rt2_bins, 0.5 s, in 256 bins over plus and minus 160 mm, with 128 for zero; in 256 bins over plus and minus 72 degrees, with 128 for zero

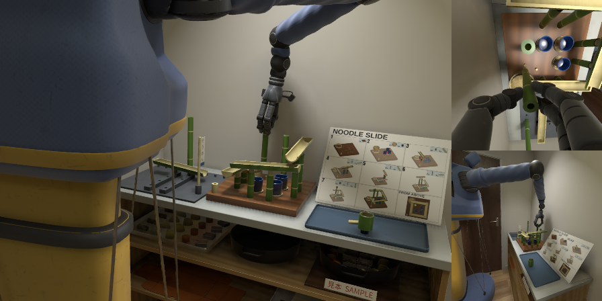R 809 -305 1043, -3 14 -99, -96 26 7, 9, tips 0 -16 176, 15 16 178, -15 16 177. Base. Camera -751 -500 1341, 94 22 -24, 23 -97 3

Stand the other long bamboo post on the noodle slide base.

0 128 128 121 128 128 128 254 128 128 128 128 128 128 128 128 128 128 128 128
